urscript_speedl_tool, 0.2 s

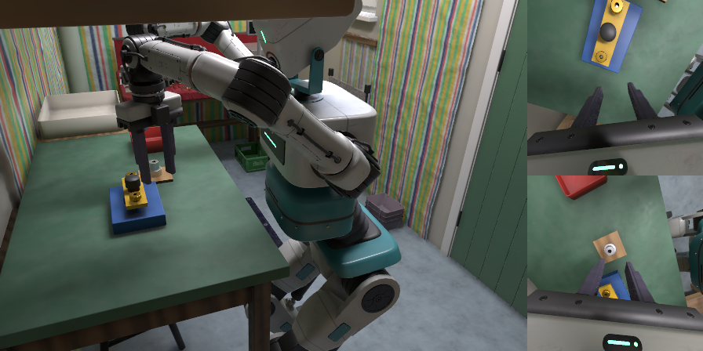R -295 401 1069, 1 100 -1, 98 -1 -20, 44. L -226 411 809, 1 100 0, 65 0 76, 54. Base. Camera 561, 0 46 89, 100 -1 0

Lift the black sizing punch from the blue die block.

speedl(in_tool([0.154, -0.143, 0.029, 0.00, 0.00, 1.96]), a=5) # right
rq_move(167) # right
speedl(in_tool([0.232, 0.003, 0.035, 0.00, 0.00, 0.00]), a=5) # left
rq_move(148) # left
set_base([0.000, 0.000, 0.00])
